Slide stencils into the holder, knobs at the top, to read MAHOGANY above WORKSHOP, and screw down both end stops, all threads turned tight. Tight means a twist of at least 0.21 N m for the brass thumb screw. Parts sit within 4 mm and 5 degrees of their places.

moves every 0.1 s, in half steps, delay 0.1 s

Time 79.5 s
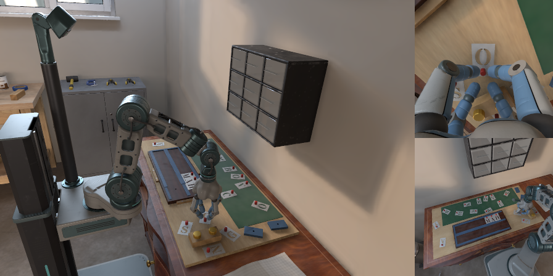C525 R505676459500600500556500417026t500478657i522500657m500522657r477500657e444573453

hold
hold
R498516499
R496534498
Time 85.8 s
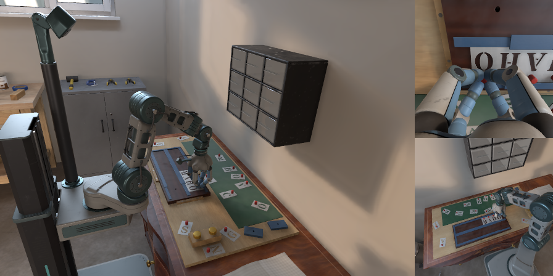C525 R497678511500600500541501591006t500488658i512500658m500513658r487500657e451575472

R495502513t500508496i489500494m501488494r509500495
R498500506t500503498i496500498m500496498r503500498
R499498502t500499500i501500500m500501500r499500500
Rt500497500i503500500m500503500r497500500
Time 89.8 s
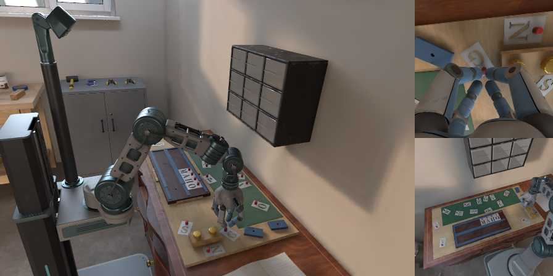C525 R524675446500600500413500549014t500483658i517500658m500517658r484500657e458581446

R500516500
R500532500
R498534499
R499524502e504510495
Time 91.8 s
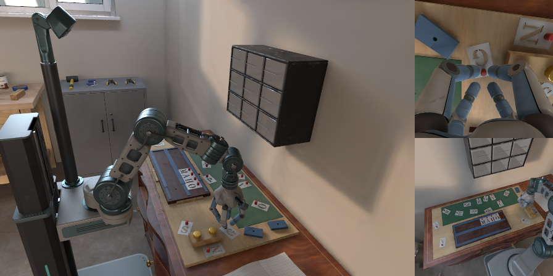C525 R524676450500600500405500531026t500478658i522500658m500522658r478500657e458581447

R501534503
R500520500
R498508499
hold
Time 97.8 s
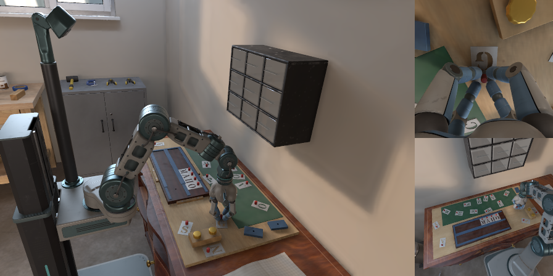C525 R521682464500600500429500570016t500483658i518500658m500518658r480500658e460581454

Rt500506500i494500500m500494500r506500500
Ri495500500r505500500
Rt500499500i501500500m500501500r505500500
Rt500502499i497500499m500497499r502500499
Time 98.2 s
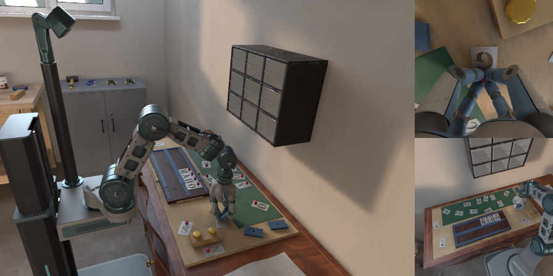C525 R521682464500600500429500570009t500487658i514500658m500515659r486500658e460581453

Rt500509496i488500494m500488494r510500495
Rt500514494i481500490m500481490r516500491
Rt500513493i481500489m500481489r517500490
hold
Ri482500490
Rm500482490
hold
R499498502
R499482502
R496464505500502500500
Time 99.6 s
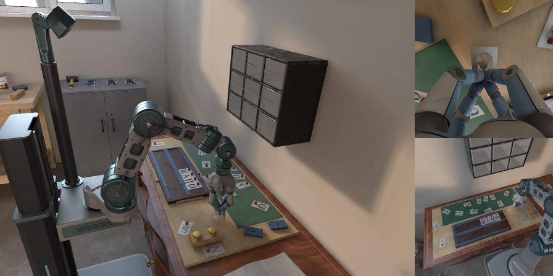C525 R519673468500600500436500577006t500488658i513500658m500513658r487500657e454578455

R459498578502578501500t500515491i477500485m501476485r521500486
R460500576502582501500t500516491i476500485m501475485r522500486
R460500576500584500500e487496521
R462500577499582502500m501475484
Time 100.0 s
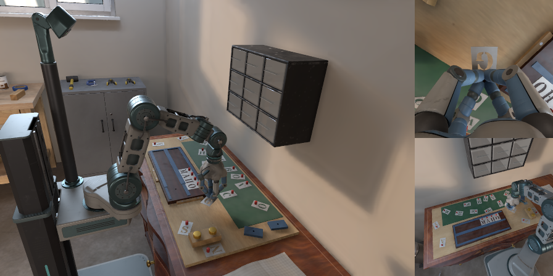C525 R511671484501600500485500599005t500489657i512500657m500513658r488500657e450575460

R461504573501570503500
R466508566502554501500
R476516547502532501500
R487522525502514501500
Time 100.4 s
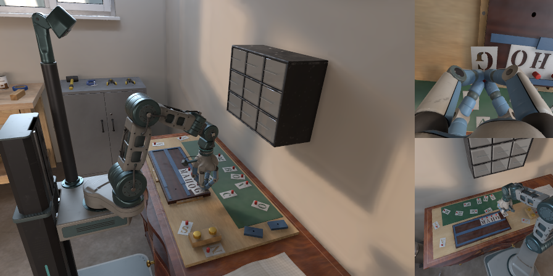C525 R503672500500600499534500594005t500489657i512500657m500513658r488500657e448574465

R496518509
Rt500511494i483500490m501481489r515500491
R498500499500500500500m501481489
Rm501481489
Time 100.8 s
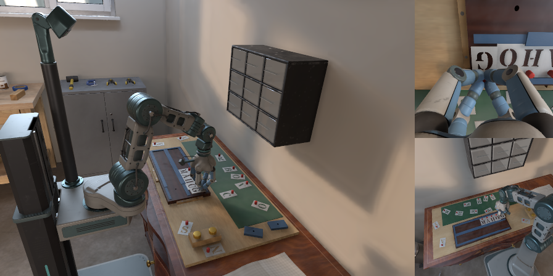C525 R501675503500600500540500592005t500489657i512500657m500513658r488500657e450575467

R501500498m501481489
R501504498502500496500
R499510497502500494500
R498510499502500494500
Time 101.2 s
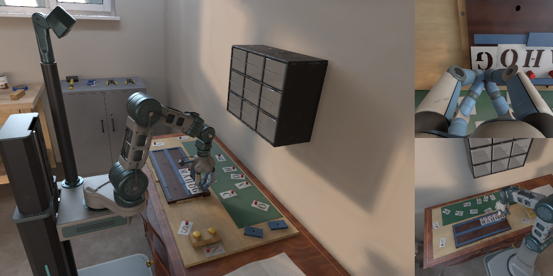C525 R501676503501600501540499591006t500489657i512500657m500513658r487500657e449575467

R498508499
R496504498501500498500
R494502498500500500500
R496504498498500506500t500512494i482501490m501480489r517501491
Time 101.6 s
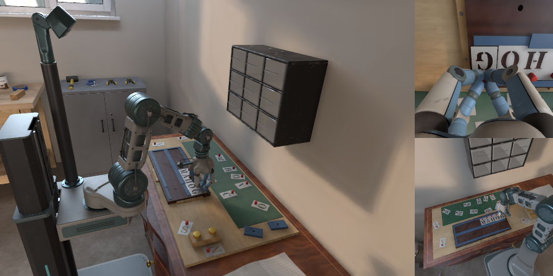C525 R501677503504600501540497591006t500489657i512500657m500513658r487500657e448574466

R502506501496500509500i482501490m501480489r517501491
R500506506497500507500t500513493i481501489m501479487r518501490
R496502516t500514492i478501487m501476486r520501488
R490502528t500516491i476501485m501474484r522501486
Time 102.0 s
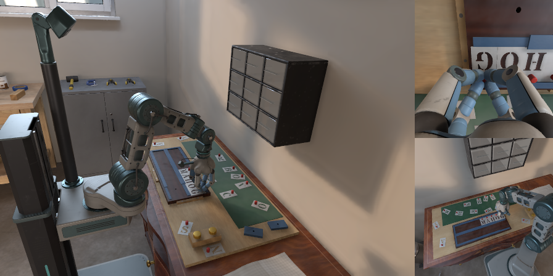C525 R500677503499600500541501591006t500489657i512500657m500513658r487500657e450575468

R486504540i476501485m501475484r522501486
R485504541i476501485m501475484r522501486
R485502537i476501485m501475484r522501487
R489502528
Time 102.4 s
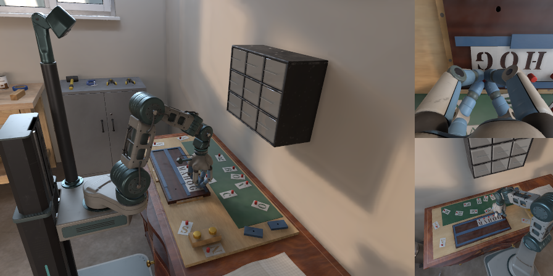C525 R498678511499600500541501591005t500489657i512500657m500513658r488500657e451575471

R494502515t500512494i482501490m501481489r517501491
R498502506t500504498i494500497m500493497r506500497
Rt500499500i501500500m500501500r499500500
R499500502t500497500i503500500m500503500r497500500
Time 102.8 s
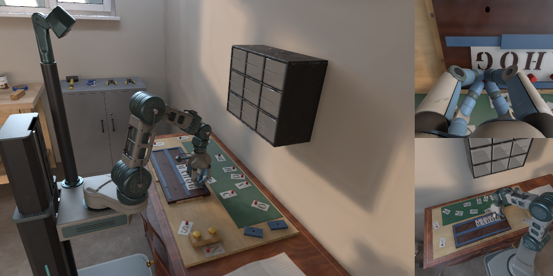C525 R497677513499600500541501591007t500488658i513500658m500514658r487500657e451575473

Rt500495500i505500500m500505500r495500500
Rt500489499i510500499m500510499r490500499
Rt500491500i508500500m500507500r491500500
Rt500495500i505500500r495500500
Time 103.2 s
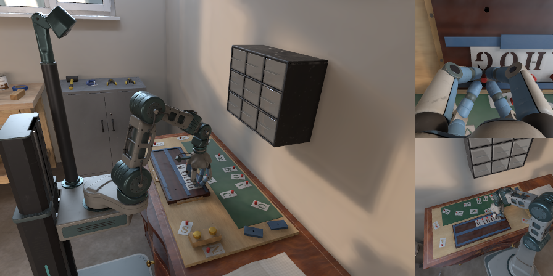C525 R497678513499600500540501591022t500480657i520500657m500521658r480500657e451575473

R499496502m500501500r499500501
R497480507
R491466518500498500500
R471468544500482500500
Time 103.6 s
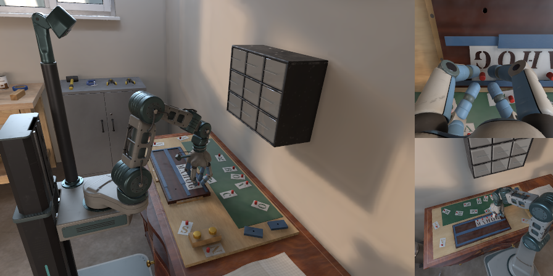C525 R496675515499600500540501591027t500477658i522500657m500523658r477500658e450575472

R453478572499464502500
R441490590499448502500
R438496598500438500500
R437500595502430501500
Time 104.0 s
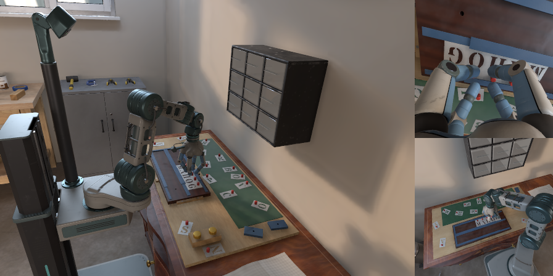C525 R486671530499600499513501599027t500477658i522500657m500523658r477500658e448574477

R440500594502424501500
R443500591502420501500
R442500589502418501500
R443500587502418501500
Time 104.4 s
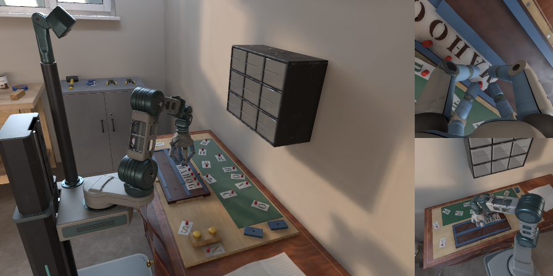C525 R474671550499600499458500591027t500477658i522500657m500523658r477500658e448575489

R443500585502416501500
R445500586502414501500
R445500586502414501500e492520562
R445500586503416499500
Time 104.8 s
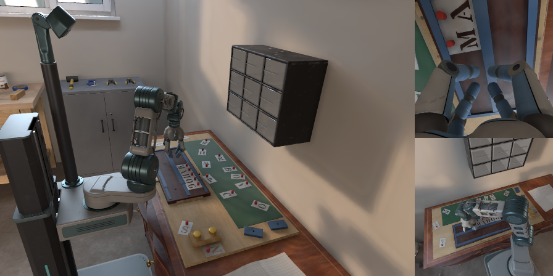C525 R462671568499600499413499549027t500477658i522500657m500523658r477500658e447577502

R444500583503416499500
R445500587502416501500
R445502587502418501500
R442500589503420499500
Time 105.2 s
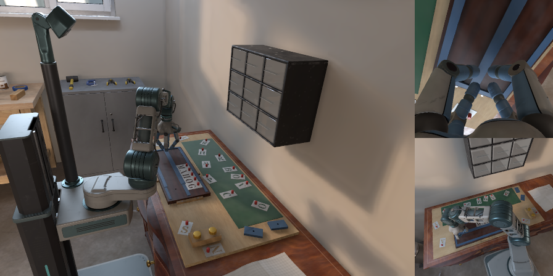C525 R450671586499600499401499489027t500477658i522500657m500523658r477500658e445582517

R441500590503422499500
R440500592503426499500
R440502594502430501500
R441504590500440500500
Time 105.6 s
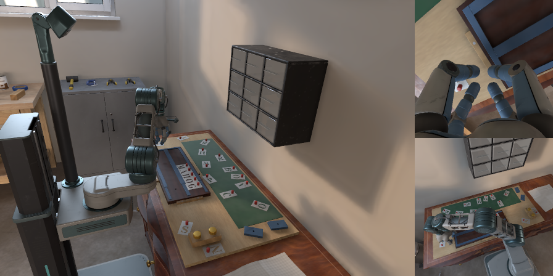C525 R438671606500600500422499438027t500477658i522500657m500523658r477500658e439588534

R447512582501452498500
R465524555503470499500
R482530527502484501500
R497520507
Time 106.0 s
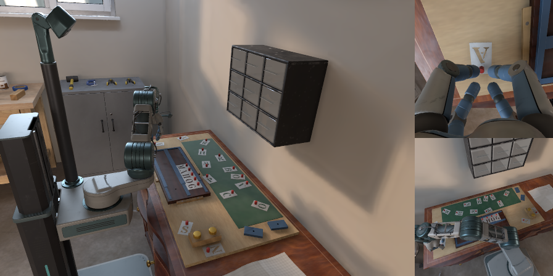C525 R428674620500600499444499417027t500477658i522500657m500523658r477500658e433595549

hold
hold
hold
R502518501
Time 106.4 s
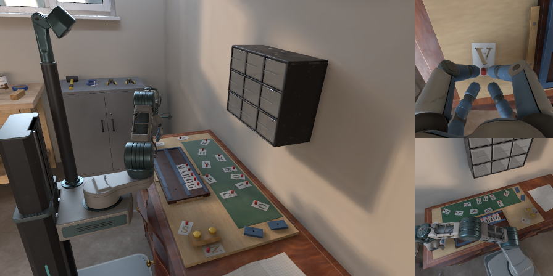C525 R428676621500600500445499416027t500477658i522500657m500523658r477500658e432596551

R502534501
R503534499
R501520498
R500508500
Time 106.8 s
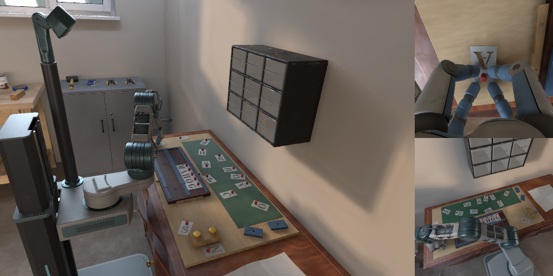C525 R429682621500600499445499416027t500477658i522500657m500523658r477500658e433598552

Re503510497
hold
hold
Rt500501500i499500500m500499500r501500500
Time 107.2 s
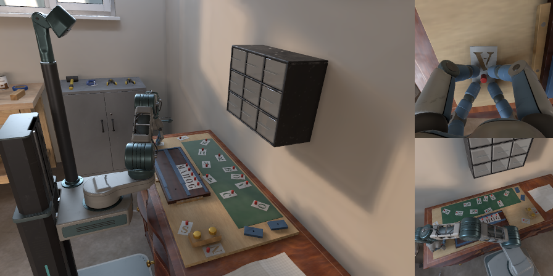C525 R429682621500600500445500417026t500477657i522500657m500523658r478500658e433599551

Rt500503499i495500498m500495498r506500498
Rt500506497i490500496m500490496r510500496
Rt500508496i488500494m500487494r513500494
Ri491500496
Rt500503499m500495498
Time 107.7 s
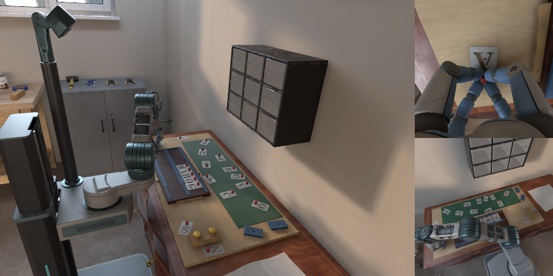C525 R429682621500600500445499417010t500484654i514500654m500514654r487500654e433599551

Rr504500498
hold
Rm500496498
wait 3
R500498500i497500499m500497499r503500499
Ri499500500m500499500r501500500
R500498500t500498500i502500500m500502500r498500500
Rt500495502i504500502m500505502r496500502
Rt500498501i499500500m500500501r501500500
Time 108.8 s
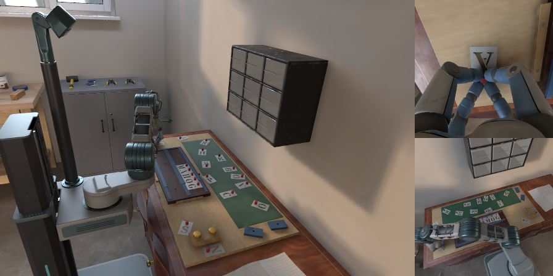C525 R429682621500600500445499417010t500485654i515500655m500514654r486500655e433599551

Rt500502500i494500498m500494498r506500498
Rt500505498i491500496m500491496r508500496
Rt500500502i505500502m500500502r495500502
Rt500497503i506500503m500506503r494500503
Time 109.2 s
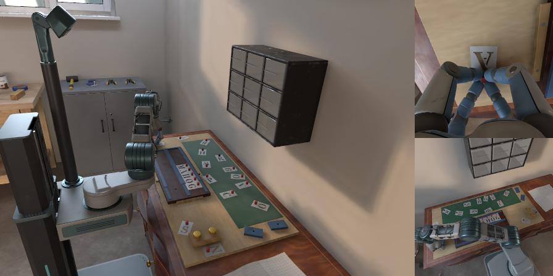C525 R429682621500600500445499417009t500485655i514500655m500513654r487500655e433599551

Rt500497502i501500501m500501501r499500501
Rt500503498i492500497m500494497r508500497
Rt500507497i487500495m500489495r513500495
Rt500503501i498500502m500498502r502500502
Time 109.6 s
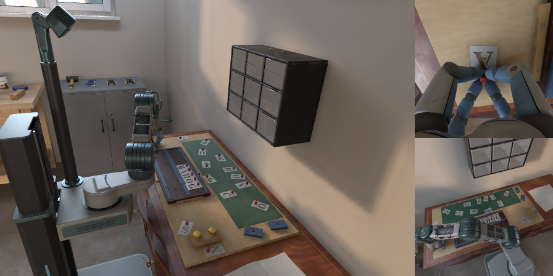C525 R429682621500600500445499417013t500483657i516500656m500515656r485500656e433599551

Rt500497501i503500501m500503501r497500501
Rt500500499i497500498m500498498r502500498
Rt500504497i492500495m500492495r508500495
Rt500506497i491500495m500491495r509500495
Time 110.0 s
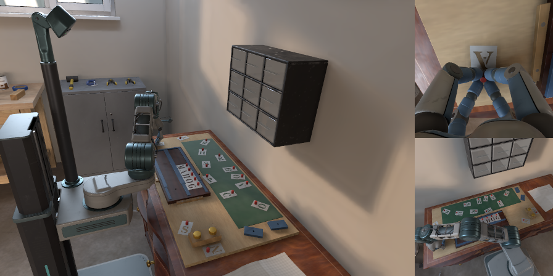C525 R429682621500600500445499417011t500483657i515500656m500514656r485500656e433599551

Rt500504498
Rm500493497
hold
hold
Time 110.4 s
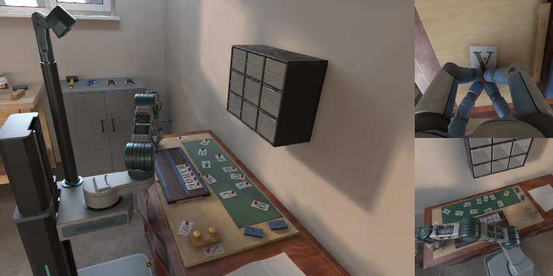C525 R429682621500600500445499417008t500485656i513500655m500512655r487500655e433599551

R500498500t500502499i496500498m500497498r504500498
Rt500501500i499500500m500500499r501500500
R500498500t500498500i502500500m500502500r498500500
Rt500497500i503500500m500503500r497500500
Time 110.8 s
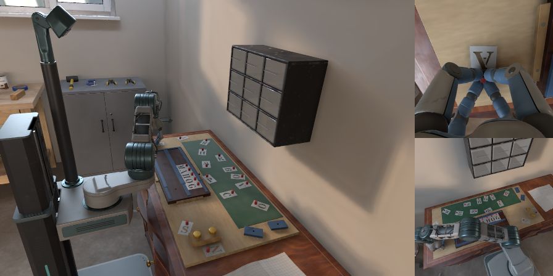C525 R429682621500600500445499417009t500484656i514500656m500513655r486500656e433599551

Rm500502500
Rt500499500
Rt500496501i505500501m500506501r495500501
Rt500496501i506500501m500507501r494500501
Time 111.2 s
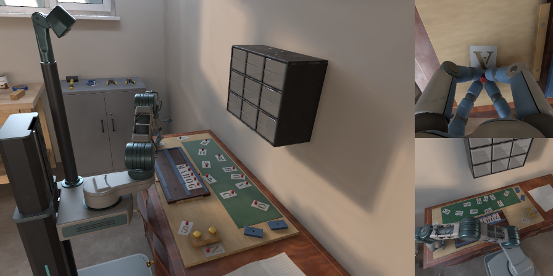C525 R429682621500600500445499417014t500482656i517500656m500515655r484500656e433599551

Rt500496501m500507501r494500501
Rt500497501i504500501m500504501r496500501
Rt500503501i497500501m500498501r503500501
Ri497500501m500498501r503500501
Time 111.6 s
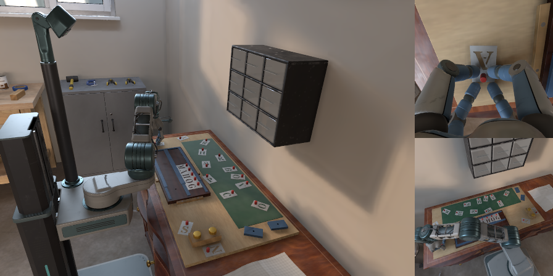C525 R429682621500600500445499417026t500477657i522500657m500522656r478500657e433599551

Rt500505500i496500500m500497501r504500500
Rt500505500i495500500m500496500r505500500
Rt500505500i495500500m500495500r505500500
Rt500505500i495500500m500495500r505500500
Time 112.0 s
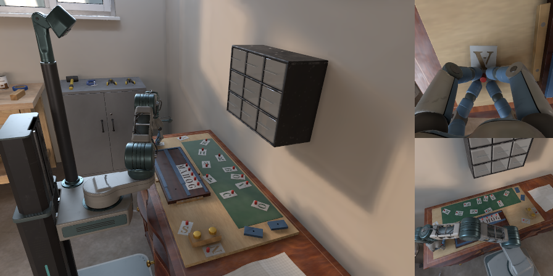C525 R429682621500600500445499417016t500483658i518500657m500518657r483500657e433599551

Rt500505500i495500500m500495500r505500500
Rt500505500i495500500m500495500r505500500
Rt500502499i498500499m500498499r502500499
Rt500504497i493500496m500493496r506500496
Rt500507495i489500493m500489493r511500493
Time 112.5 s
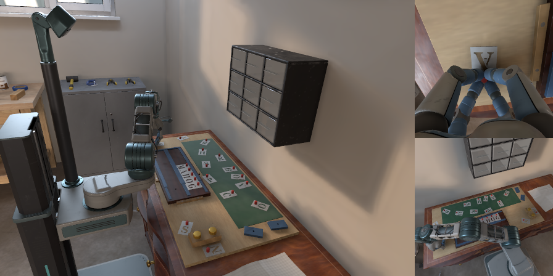C525 R429682621500600500445500417008t500487659i514500659m500515658r486500658e433599551

Rt500508495i488500493m500488493r512500493
hold
hold
R501482498
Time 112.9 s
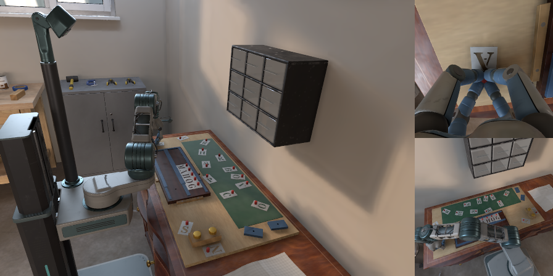C525 R429682621500600500445499417007t500488657i513500657m500514657r487500657e433599551

R502464496
R509452484500504500500
R519452469500510500500
R531464450500520500500
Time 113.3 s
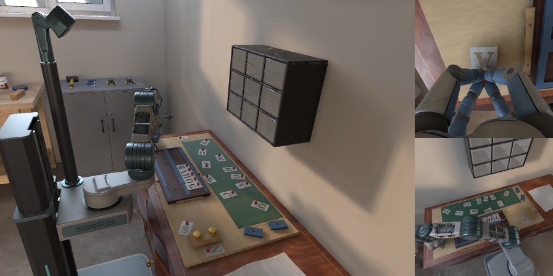C525 R430675619500600500443500418007t500488657i513500657m500514657r487500657e433597549

R538480440500528500500
R540494439498534499500
R538498440498536499500
R535500441499536502500
